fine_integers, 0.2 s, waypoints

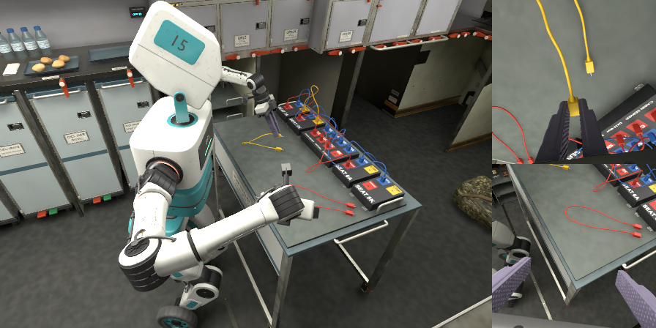R 429 -229 1066, 6 62 -78, 99 -10 0, 128. L 384 352 942, 43 -11 -90, 25 97 0, 15. Base. Camera 377 -821 1728, -9 76 -64, 99 12 1
42874,-22868,106621,-19312,-17455,-6822,12800,38447,35230,94205,3386,26681,-761,1479,0,0,0

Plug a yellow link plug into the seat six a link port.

42869,-22870,106624,-19312,-17455,-6824,12800,38444,35233,94179,3384,26680,-747,0,0,-3,1
